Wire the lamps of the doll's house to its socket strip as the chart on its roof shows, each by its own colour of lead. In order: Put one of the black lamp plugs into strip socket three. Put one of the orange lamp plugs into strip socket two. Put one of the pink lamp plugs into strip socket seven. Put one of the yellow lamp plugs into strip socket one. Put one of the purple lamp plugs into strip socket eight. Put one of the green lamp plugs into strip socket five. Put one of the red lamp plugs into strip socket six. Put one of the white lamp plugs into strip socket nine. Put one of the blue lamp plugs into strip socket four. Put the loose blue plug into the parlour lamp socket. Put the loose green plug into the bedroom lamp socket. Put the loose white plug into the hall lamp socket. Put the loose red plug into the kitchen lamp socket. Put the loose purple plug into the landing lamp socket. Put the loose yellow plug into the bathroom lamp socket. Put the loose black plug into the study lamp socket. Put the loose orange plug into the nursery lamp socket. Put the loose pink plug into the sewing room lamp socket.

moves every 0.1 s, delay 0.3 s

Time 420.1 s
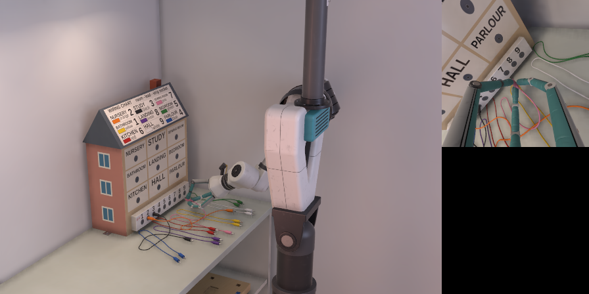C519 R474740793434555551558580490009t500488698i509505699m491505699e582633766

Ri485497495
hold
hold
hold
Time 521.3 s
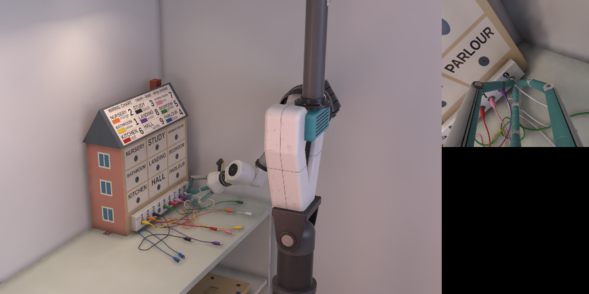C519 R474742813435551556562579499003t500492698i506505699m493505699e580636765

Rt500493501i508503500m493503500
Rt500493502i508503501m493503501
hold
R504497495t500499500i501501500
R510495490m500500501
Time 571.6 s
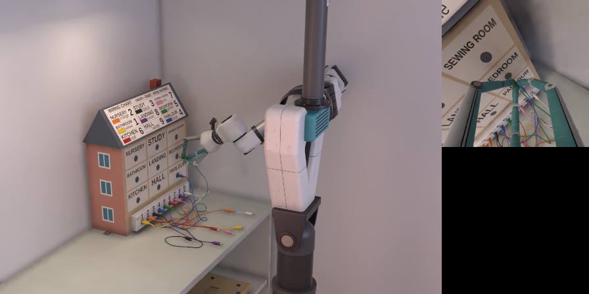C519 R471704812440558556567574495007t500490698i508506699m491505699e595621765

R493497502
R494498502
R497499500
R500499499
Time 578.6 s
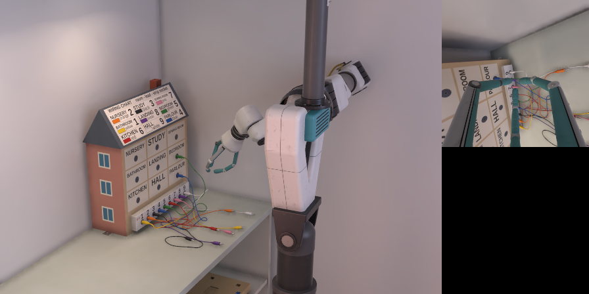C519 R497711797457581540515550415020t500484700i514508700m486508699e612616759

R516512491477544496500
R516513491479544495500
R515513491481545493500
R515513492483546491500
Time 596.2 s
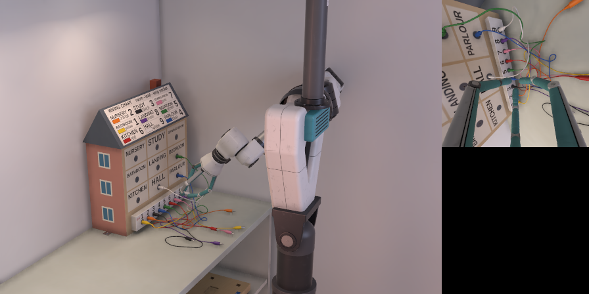C519 R473722770445578529514544411020t500484700i514508700m486508700e592623766

R510503488473545490500
R509504489475546489500
R509505490478547487500e474495504
R508505490480547486500
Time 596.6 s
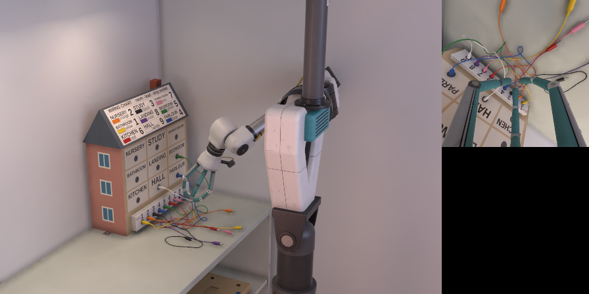C519 R479724765463591519467506406020t500484700i514508700m486508700e588622767

R507505491483548484500
R508507491486549483500
R507507492489549481500
R507509493491549480500
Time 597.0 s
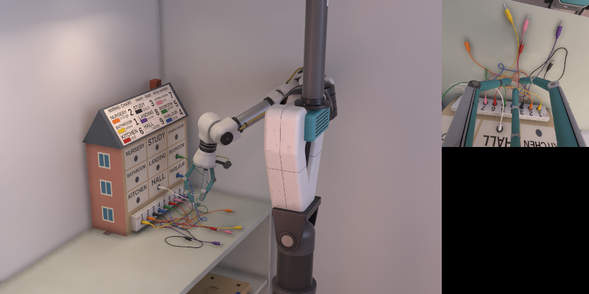C519 R483727761483598506421491440020t500484700i514508700m486508700e579621768

R506509493494548479500e462504498
R506511494496547478500
R506511495499541479500
R507513495500534482500
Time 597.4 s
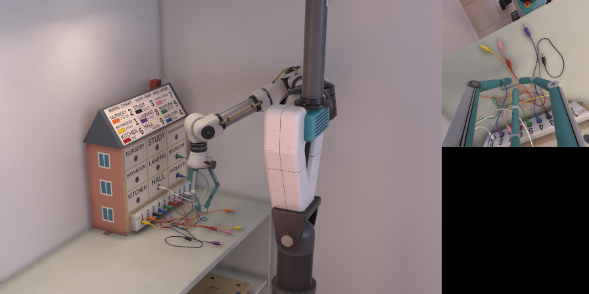C519 R487730758505600494400505496020t500484700i514508700m486508700e568622768

R508515496501522488500
R508515497501511493500
R507511498501504497500
R505507499
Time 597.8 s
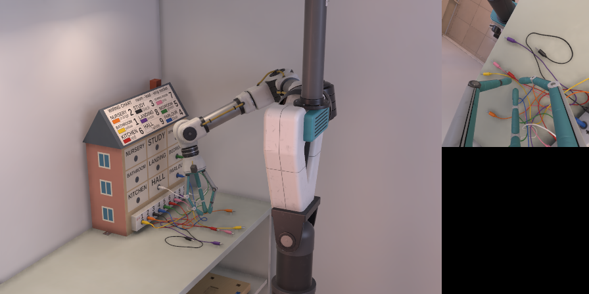C519 R490734756524595482416530545020t500484700i514508700m486508700e556624767

hold
hold
hold
hold
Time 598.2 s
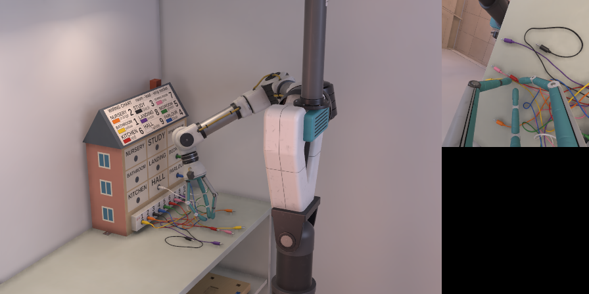C519 R493739755528594480423535554020t500484700i514508700m486508700e553627766

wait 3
R505503496500499501500
R509507493500498501500
R513511491500497501500
R513512491500497500500
R509512493
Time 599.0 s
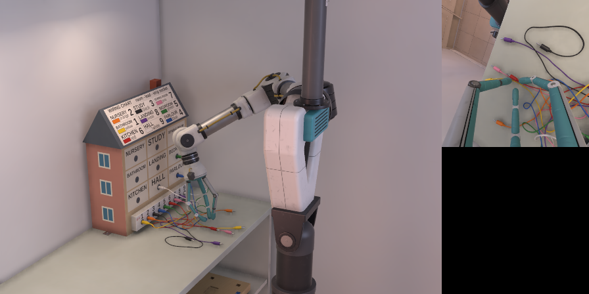C519 R493740755528594480423534554020t500484700i514508700m486508700e554627767

R504512495
R500509496
R499505495e495501499
R497501492
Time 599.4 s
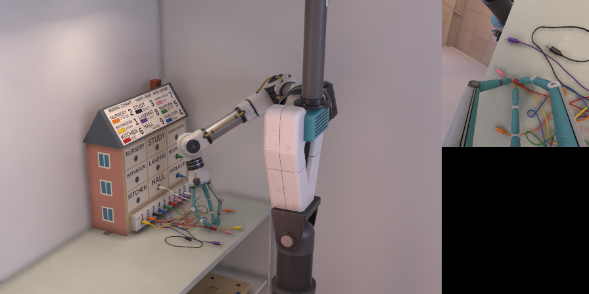C519 R497744753529594481421534551020t500484700i514508700m486508700e556629767

R495499489
R493499488
R493498488
R493493494
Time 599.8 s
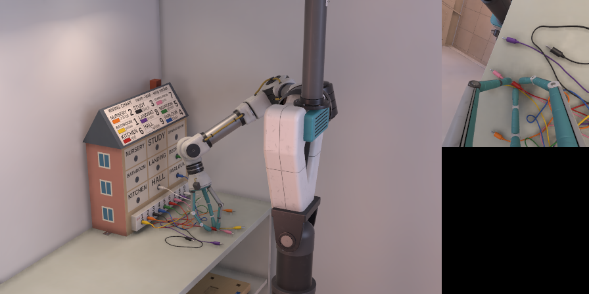C519 R497747751529594481421534551020t500484700i514508700m486508700e554629766

R493487500
R490481507
R487479509
R489483507
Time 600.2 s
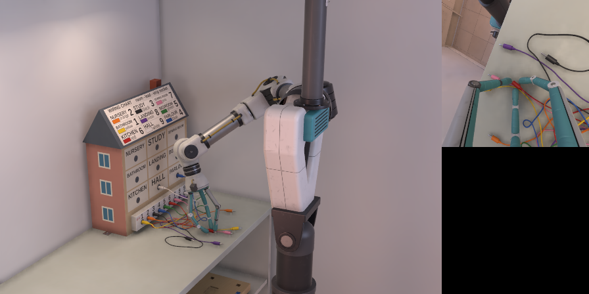C519 R494746748529594481421534551020t500484700i514508700m486508700e552630766

hold
R499495500
hold
hold
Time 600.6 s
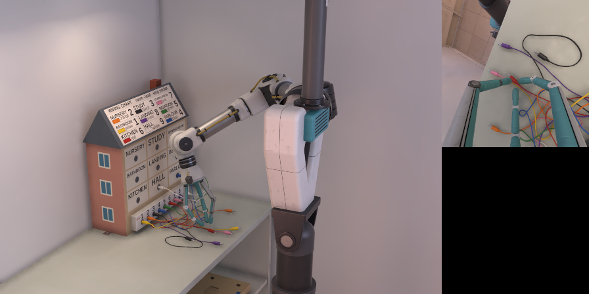C519 R490740751528594481421534551020t500484700i514508700m486508700e551628766

hold
hold
hold
hold
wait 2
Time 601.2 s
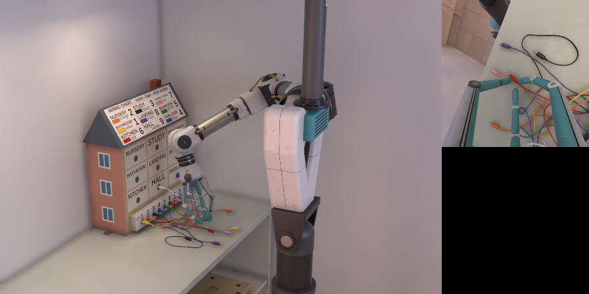C519 R490739751528594481421534551020t500484700i514508700m486508700e550627766

R501499499
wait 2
R506503497501504500500
R511508495501509500500
R516511493501512500500
R516511494500512500500
R511512494500509500500
R505512497e501504499
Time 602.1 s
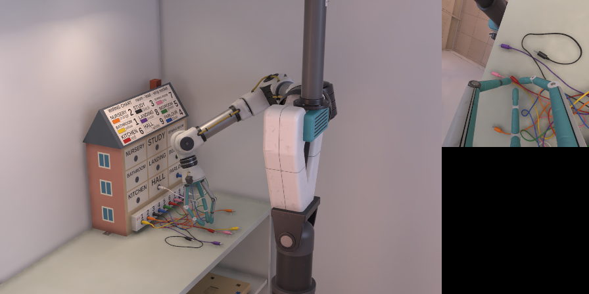C519 R492741751527594480425534556020t500484700i514508700m486508700e552628766

R500509497e496502499
R498505496
R496501493
R494499491
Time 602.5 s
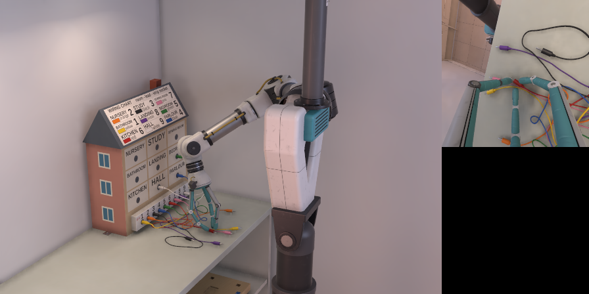C519 R495746749525594477431534563020t500484700i514508700m486508700e556629766

R492499489
R492498490
R493493495
R495487502
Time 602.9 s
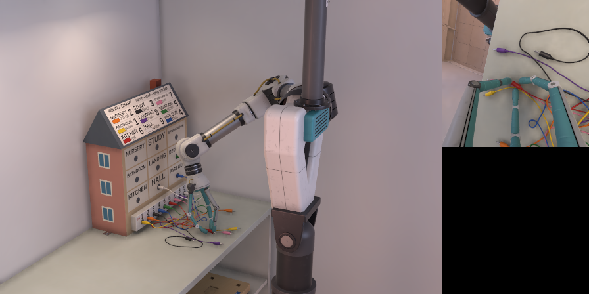C519 R493747747525594477431534563020t500484700i514508700m486508700e554630766

R492481508
R489479512
R490483509
R495490504
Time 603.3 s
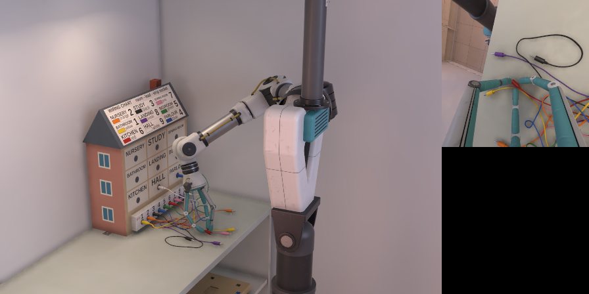C519 R491745746525594477430534563020t500484700i514508700m486508700e552629766

hold
hold
hold
hold
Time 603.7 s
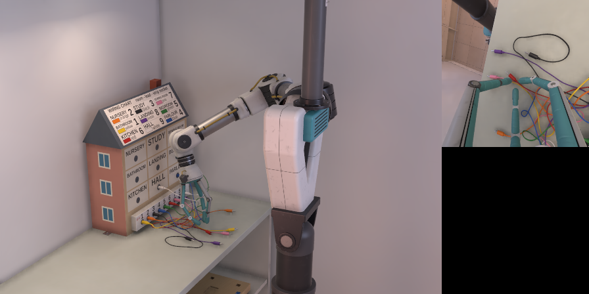C519 R488740750525594477431534563020t500484700i514508700m486508700e551628766

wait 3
R502499499500504500500
R504500499500508501500
R506501500500511501500
R507503499500511500500
R506507497500508500500
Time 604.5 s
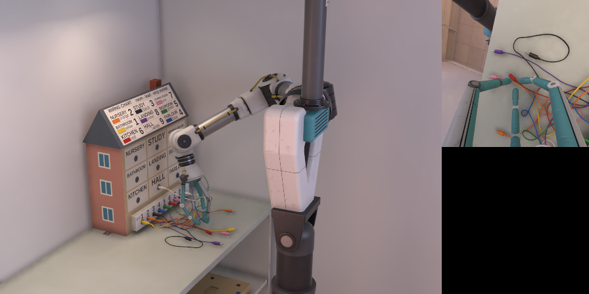C519 R488740750525594477431534564020t500484700i514508700m486508700e551628766

R506512494
R505515493
R505515494e497503499
R503511495e497502499
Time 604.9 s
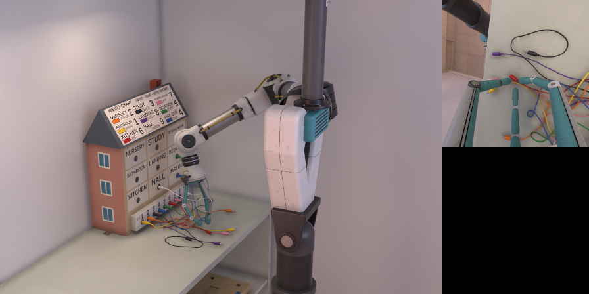C519 R490741749522594474440534572020t500484700i514508700m486508700e555628767

R502507497
R502502497
R503501497
R503500496
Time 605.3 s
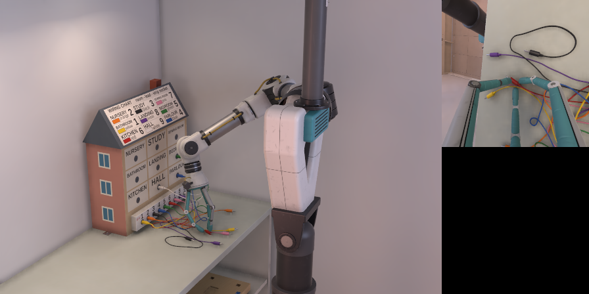C519 R491747748521594474440534573020t500484700i514508700m486508700e554629766

R503500496
hold
hold
R502500498
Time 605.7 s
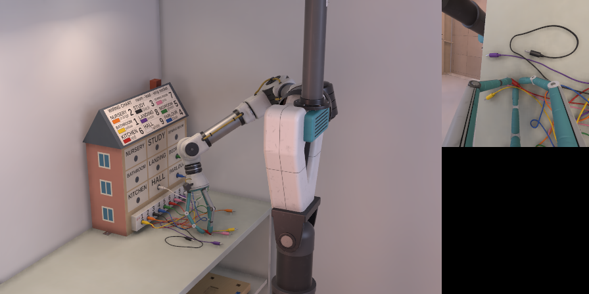C519 R491747747521594474440534573019t500484700i514508699m486508699e554630766

hold
Rm499499500
Rt500500499
hold
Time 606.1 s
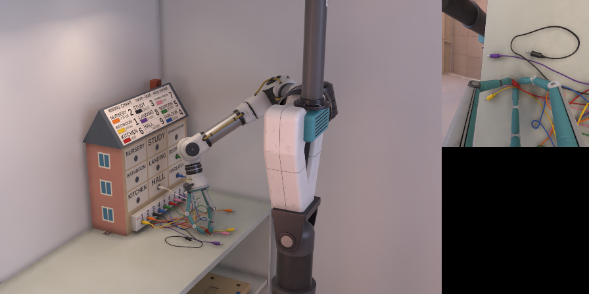C519 R492747747521594474440534573019t500484700i514508699m486508699e555630766

Rm500501500
Rt500498500
R502500498t500498501i496498500m504499500
Rt500498501
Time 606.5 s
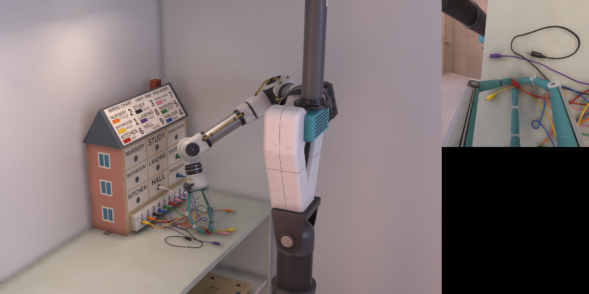C519 R492747747521594474440534573019t500484699i514508699m486507699e555630766

R502500497500499500500i496498500m504498500
Rt500499500i496498500m504498500
R502499497i496498500
Rt500503500i496498499m503499499
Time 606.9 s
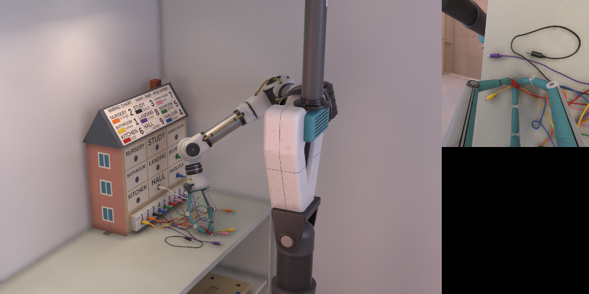C519 R492748747521594474440534573016t500483699i511506699m489506699e555630766

Rt500508498i491496496m508496496
R501497498t500512497i486493494m514493494
R501494498t500511496i486492494m514492494
R501491498
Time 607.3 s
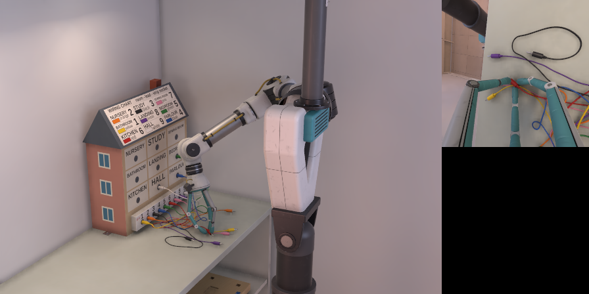C519 R492748746521594474440534572014t500482699i510505700m490505700e555630766

R502487497
R502484497
R501485497
hold
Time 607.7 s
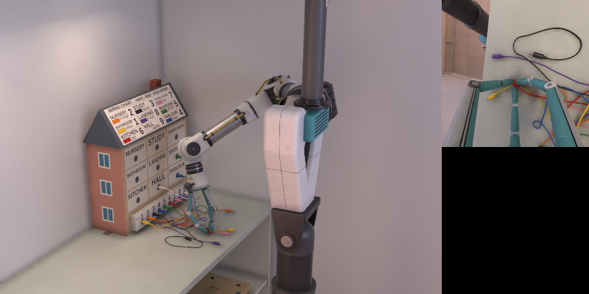C519 R493746746521594474440534572008t500488697i509503699m491504699e556629766

hold
hold
R500496498
R500489498
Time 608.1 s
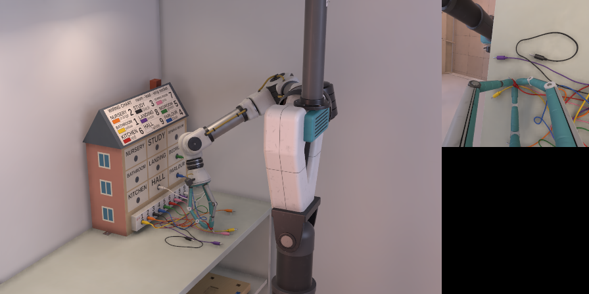C519 R493742745521594474440534572008t500488697i509503699m491504699e558627767

R500479498
R499466498500496503500t500506499i487494495m513494496
R497455497500490506500
R494452496501478512500m512495496e519482503
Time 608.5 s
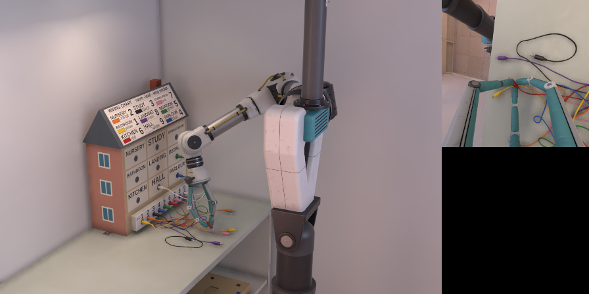C519 R493740745521594474440534572008t500488697i509503699m491504699e558627767

R491456495501468516500e523482503
R489464494502459519500i488495495
R488471493504455519500
R487477493507452516500
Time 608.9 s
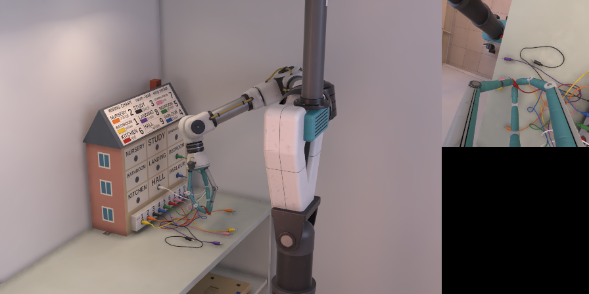C519 R491725745516596478425527561008t500488698i509503699m491504699e564622768

R486481493510451513500
R484485493513450509500e492496500
R482488493517450506500e486496500
R482492492522450504500e480500499
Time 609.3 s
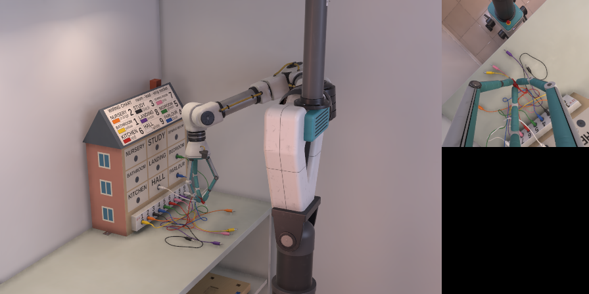C519 R486716744504599489401505512008t500488698i509503699m491504699e570618769

R482495491526450502500e476504498
R482498491531451502500e477506498
R482500492534451503500e478509497
R484504493535452505500
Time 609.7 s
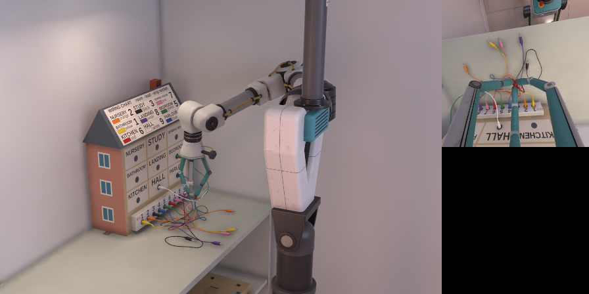C519 R479712744497599512412502452008t500488698i509503699m491504699e565617769

R485506495534453507500
R485507497531454508500e516527499
R485508499529454507500e531529500
R485509501526455505500e539524500
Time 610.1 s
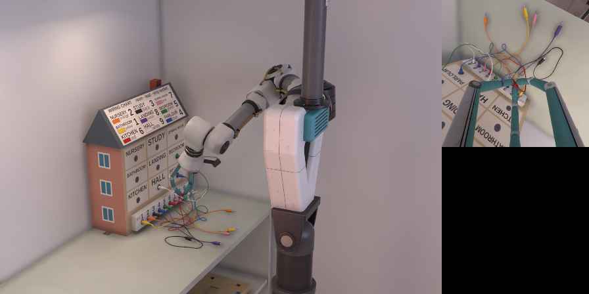C519 R471713744477587543453529416008t500488698i509503699m491504699e556620767

R485509504524457502500e541516500
R484509505523459498500
R482509506525461494500e524503500
R480510506529464491500e509502500
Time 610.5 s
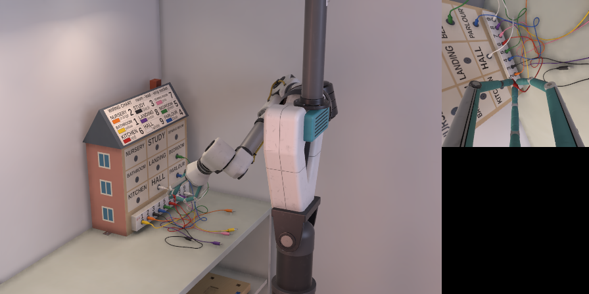C519 R463715745445569548499556417008t500488698i509503699m491504699e562630767

R478512507531468490500
R473513508527477493500
R469513511519485496500
R472511510510493499500e486513496
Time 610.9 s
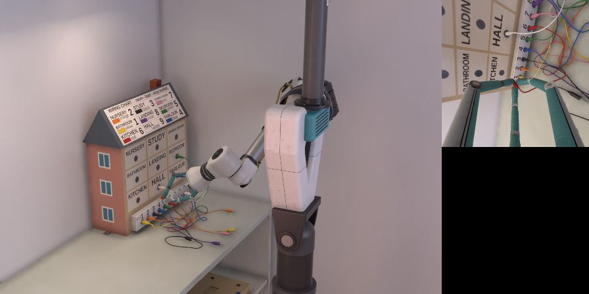C519 R456718746430560539538577448008t500488698i509503699m491504699e569632767

R478506509
R487503506i489495496m512494495
R492499504
R497499501500500500500
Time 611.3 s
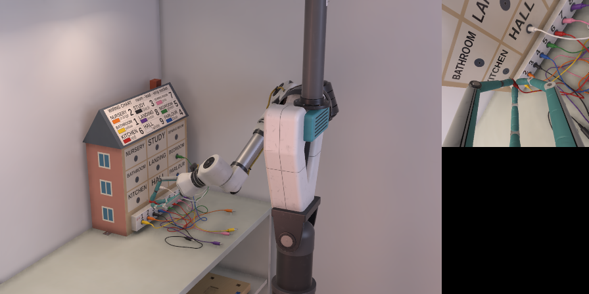C519 R445723750427556539549583473008t500488698i509503699m491504699e562635766

hold
hold
hold
R500499498
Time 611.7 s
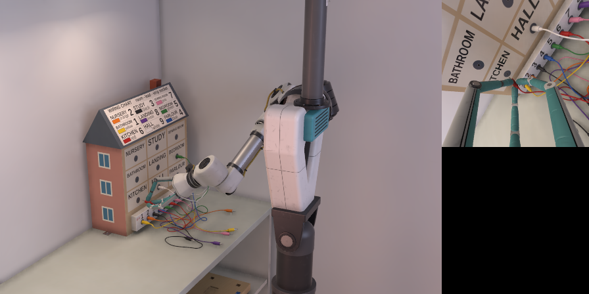C519 R442723752426555539549583474008t500488698i509503699m491504699e561636765

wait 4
R499498500499500497500t500510496i483492493m518491492
R498497500498500495500t500512495i480491491m520489490
R497497501497499493500t500512495
R498497501497499493500t500511496m521489490
R497498501498500494500
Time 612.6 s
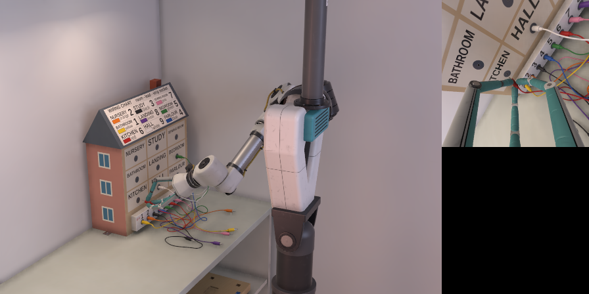C519 R442723752427556539550583473008t500488698i509503699m491504699e560636766

R496498501499500497500i479491491
R494498501
R492498503
R492498503
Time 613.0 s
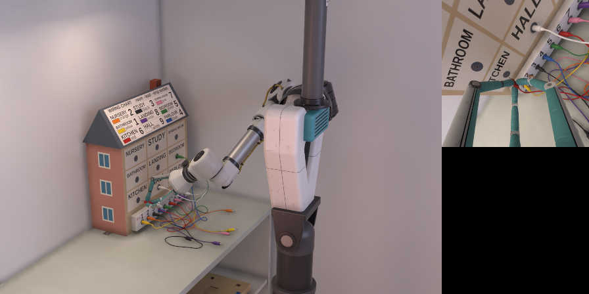C519 R442723753431563536556578471007t500490697i509503699m492503699e559633766

R491498503
R492497503
R493497503
R494497502
